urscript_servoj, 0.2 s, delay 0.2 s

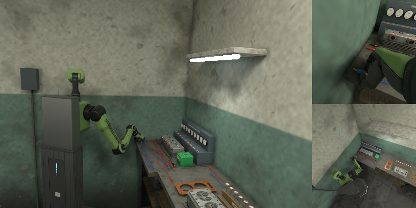R joints 15 22 100 -75 68, 587 -326 802, 37 21 -90, 54 -84 2, 14, tips 17 26 107, 17 67 108, 6 43 75, -10 40 65. Torso joints 634. Base. Camera -1250 -967 1513, 95 25 -16, 26 -96 5
servoj([0.2555, 0.3791, 1.7465, -1.3146, 1.1868])
rq_move(218)
set_thumb([0.017, 0.026, 0.107])
set_index([0.017, 0.067, 0.108])
set_middle([0.006, 0.043, 0.075])
set_ring([-0.010, 0.040, 0.065])
set_torso([0.634])
set_base([0.000, 0.000, 0.0000])

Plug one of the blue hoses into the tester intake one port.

servoj([0.2475, 0.3719, 1.7279, -1.2952, 1.1998])
rq_move(236)
set_thumb([0.017, 0.031, 0.107])
set_index([0.017, 0.062, 0.108])
set_ring([-0.010, 0.040, 0.066])
set_base([0.000, 0.000, 0.0003])
